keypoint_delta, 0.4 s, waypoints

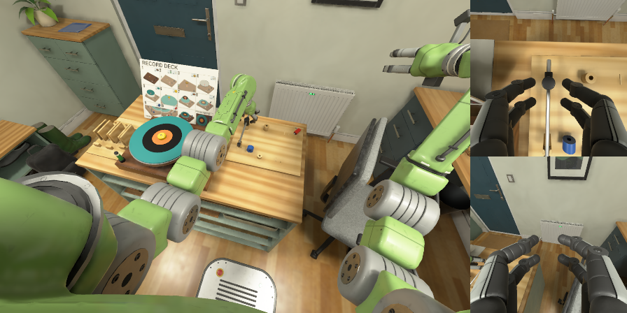R 471 255 517, 3 45 89, 100 0 -4, 30, tips 18 -23 147, 18 23 147, -18 23 147, -18 -23 147. L 55 601 676, 11 91 39, 96 0 -27, 41, tips 18 29 147, 18 -29 147, -18 -29 147, -18 29 147. Base. Head 15 54. Camera 706, 0 81 59, 100 0 0

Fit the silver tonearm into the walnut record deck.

R500500500495500501504500500t500500500i500500500m500500500r500500500 L499546500500500502500500502t500500500i500500500m500500500r500500500 B500500500
